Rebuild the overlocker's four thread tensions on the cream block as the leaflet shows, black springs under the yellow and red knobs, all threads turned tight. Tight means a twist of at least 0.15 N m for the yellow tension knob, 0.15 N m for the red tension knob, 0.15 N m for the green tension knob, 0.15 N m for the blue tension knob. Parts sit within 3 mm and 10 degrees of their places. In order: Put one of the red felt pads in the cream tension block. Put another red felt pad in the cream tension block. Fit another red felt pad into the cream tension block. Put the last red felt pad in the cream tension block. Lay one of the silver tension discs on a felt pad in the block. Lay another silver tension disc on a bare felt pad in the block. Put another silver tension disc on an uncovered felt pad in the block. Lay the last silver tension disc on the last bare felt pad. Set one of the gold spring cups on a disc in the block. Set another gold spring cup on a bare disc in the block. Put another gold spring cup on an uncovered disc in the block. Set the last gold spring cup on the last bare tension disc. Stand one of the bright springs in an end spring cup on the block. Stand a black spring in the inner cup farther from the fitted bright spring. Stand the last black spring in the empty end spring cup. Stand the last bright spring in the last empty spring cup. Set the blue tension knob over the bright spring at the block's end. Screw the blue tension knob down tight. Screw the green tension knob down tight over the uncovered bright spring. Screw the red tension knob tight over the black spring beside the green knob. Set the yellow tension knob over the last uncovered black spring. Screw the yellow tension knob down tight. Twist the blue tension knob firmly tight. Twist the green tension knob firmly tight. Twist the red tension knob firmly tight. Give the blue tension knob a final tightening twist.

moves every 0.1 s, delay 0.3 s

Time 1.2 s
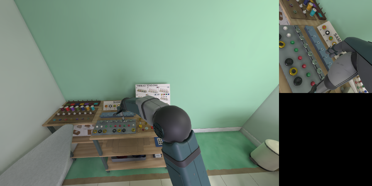C532 R462643385500600500449500586096t515488623i521606624m504606625e521554293

hold
Rm500498500
Ri498500500m500481499
Ri496500500m500456485
Ri495500500m501445462
Rm502459456
Ri498500500m502482469
Rm501496487
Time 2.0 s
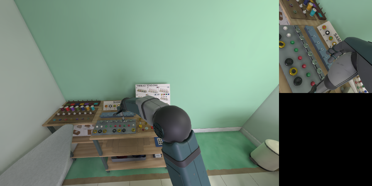C532 R462643385500600500449500586086t515488623i518605624m504572617e521554293

Rm500499494
Rt500501500i499499500m500500495
R505501502500501500500t500511501i499489501
R513502505500503500500t500514501
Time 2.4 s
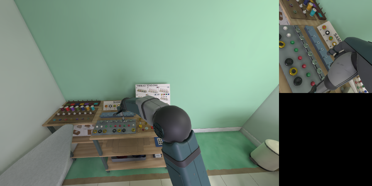C532 R462643385500600500449500586072t515488623i516605624m506544578e521554293

R523504509500504500500t500515501i500486501
R532506511500506500500t500513500i501487500
R540508513500508500500t500513500i501487500
R546509513500508500500t500513500i500488500
